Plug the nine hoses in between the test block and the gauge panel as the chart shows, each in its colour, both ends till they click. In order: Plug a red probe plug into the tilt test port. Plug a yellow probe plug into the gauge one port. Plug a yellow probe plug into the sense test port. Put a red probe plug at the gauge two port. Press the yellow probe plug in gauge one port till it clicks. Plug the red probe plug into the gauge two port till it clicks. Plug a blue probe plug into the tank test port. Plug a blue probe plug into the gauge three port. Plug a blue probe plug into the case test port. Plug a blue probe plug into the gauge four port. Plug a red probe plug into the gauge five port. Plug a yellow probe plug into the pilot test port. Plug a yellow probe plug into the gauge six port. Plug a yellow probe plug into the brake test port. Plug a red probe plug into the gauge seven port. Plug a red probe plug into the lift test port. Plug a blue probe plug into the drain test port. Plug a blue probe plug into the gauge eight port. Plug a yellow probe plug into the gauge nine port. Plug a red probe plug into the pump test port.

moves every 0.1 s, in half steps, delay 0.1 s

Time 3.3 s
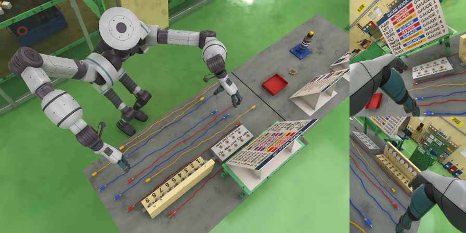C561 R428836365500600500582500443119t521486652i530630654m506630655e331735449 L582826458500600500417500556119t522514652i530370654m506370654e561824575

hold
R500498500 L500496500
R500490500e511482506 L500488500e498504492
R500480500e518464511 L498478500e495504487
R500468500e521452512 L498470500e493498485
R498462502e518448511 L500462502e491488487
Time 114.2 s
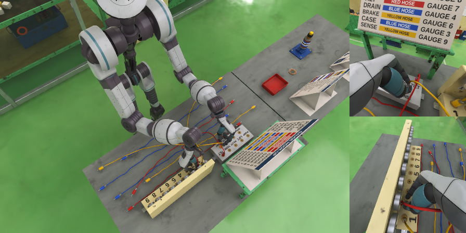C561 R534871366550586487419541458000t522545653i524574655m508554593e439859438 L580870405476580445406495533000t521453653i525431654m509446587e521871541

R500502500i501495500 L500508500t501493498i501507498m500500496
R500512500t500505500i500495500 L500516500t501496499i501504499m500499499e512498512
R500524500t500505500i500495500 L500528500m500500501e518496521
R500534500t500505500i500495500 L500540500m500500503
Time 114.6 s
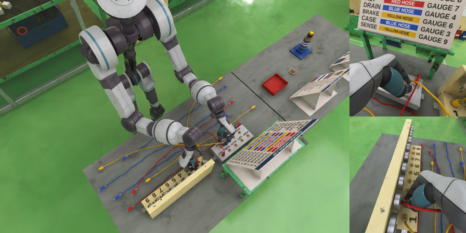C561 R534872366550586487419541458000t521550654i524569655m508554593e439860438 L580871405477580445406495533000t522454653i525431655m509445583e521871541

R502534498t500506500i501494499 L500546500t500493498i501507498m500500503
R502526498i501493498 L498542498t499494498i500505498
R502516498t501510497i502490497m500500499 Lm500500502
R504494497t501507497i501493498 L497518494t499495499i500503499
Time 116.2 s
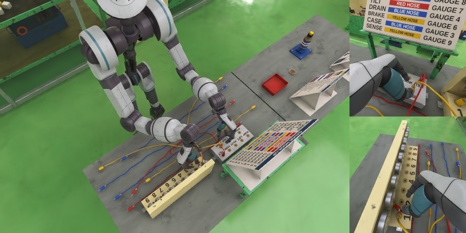C561 R532870370550586487419541458013t521534653i523582655m508554593e437861440 L582870411476580445406495533014t521466653i523418654m509446593e525870547

hold
L500502500
hold
hold
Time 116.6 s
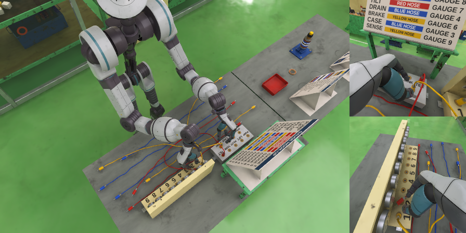C561 R532870370550586487419541458013t521534653i523582655m508554593e437861440 L582870411476580445406495533014t521466653i523418654m509446593e525870547

hold
hold
hold
R500488508492490502500
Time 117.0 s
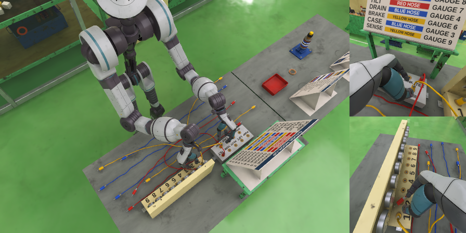C561 R532870371550586487419541458013t521534653i523582655m508554593e437861440 L582870411476580445406495533014t521466653i523418654m509446593e524870547

R499476515482480503500
R498472521476474503500
R499480525476474503500
R501486528476474505500
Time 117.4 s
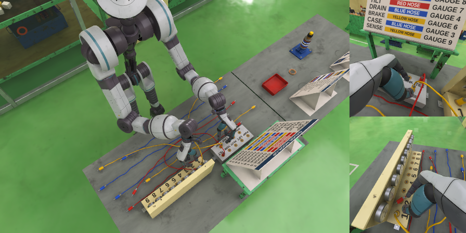C561 R531866374550585483425533443013t521534653i523582655m508554593e432862438 L582870411476580445406495533014t521466653i523418654m509446593e524870547

R504490530476474505500e455506486
R504494530476474505500e450504485
R501498528478474502500e451504487
R503498524478474502500e453502487
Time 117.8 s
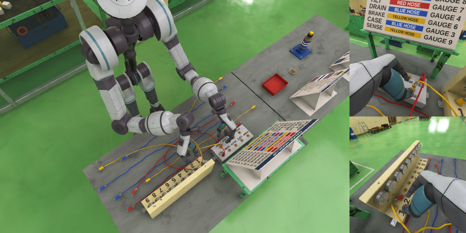C561 R532864379551583478436519425013t521534653i523582655m508554593e423864436 L582870411476580445406495533014t521466653i523418654m509446593e524870547

R504504520478474502500
R506506511480476504500
R507508505482480503500
R506508499486486501500
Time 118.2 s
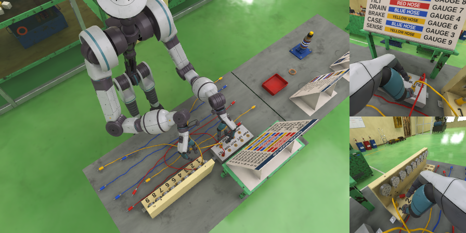C561 R533864382552581475450506414013t521534653i523582655m508554593e414864433 L581870411476580445406495533014t521466653i523418654m509446593e524870547

R502508500492490500500
R500504500
R500500500498498500500
hold
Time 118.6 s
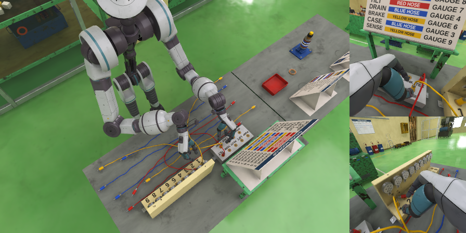C561 R534865382554580473455501411013t521534653i523582655m508554593e410863432 L582870411476580445406495533014t521466653i523418654m509446593e524870547

hold
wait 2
R500502498
hold
R500500498
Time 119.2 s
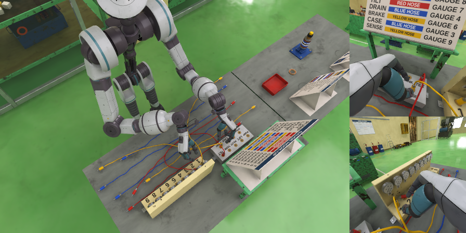C561 R534865382553580473455500411013t521534653i523582655m508554593e410863431 L582870411476580445406495533014t521466653i523418654m509446593e524870547

hold
hold
hold
R517512491496500499500
R531522484493500497500e513496495
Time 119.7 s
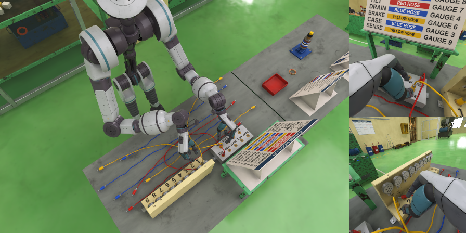C561 R534865382553580473455500411013t521534653i523582655m508554593e410863431 L582870411476580445406495533014t521466653i523418654m509446593e524870547

R539528482491500496500
R533524483491500496500
R526524487
R518520488
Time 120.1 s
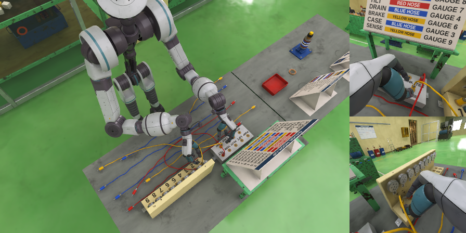C561 R540870378555578469455496411013t521534653i523582655m508554593e413863431 L582870411476580445406495533014t521466653i523418654m509446593e524870547

R515520491
R515520493
R509514496
hold
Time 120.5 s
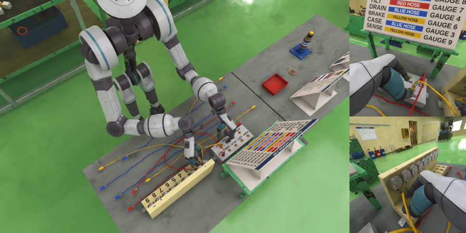C561 R544874376555577468455496411013t521534653i523582655m508554593e416863432 L581870411476580445406495533014t521466653i523418654m509446593e524870547

hold
Rt500502500i500498500
Rt500506500i500494500
hold
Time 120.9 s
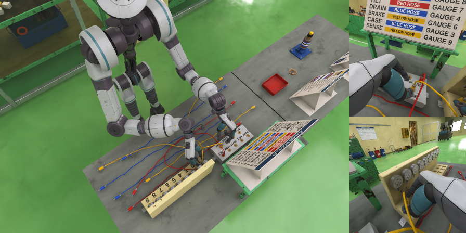C561 R544874376555577468455496411012t522535653i523581655m508554593e416863432 L581870411476580445406495533014t521466653i523418654m509446593e524870547

Rt500505500i501494500
Rt500505500i500500499
Rt500505500
Rt500505500
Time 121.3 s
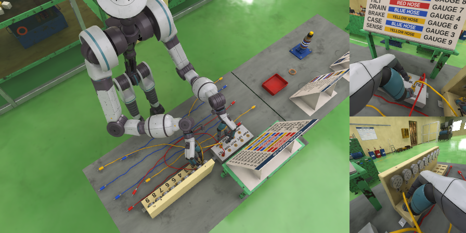C561 R544874376555577468455496411004t522542653i524578655m508554593e416863432 L581870411476580445406495533014t521466653i523418654m509446593e524870547

Rt500505500
Rt500505500i500501500
Rt500505500
Rt500504498i501496499
